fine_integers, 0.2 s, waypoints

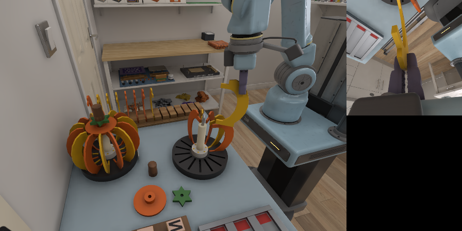R 430 179 1117, -12 8 -99, -57 -83 0, 4. Camera 705 519 1311, -24 -79 -56, -96 28 1
42998,17901,111719,-29509,9135,2135,421

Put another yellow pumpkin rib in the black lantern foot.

43077,17706,107551,-29501,9146,2137,0
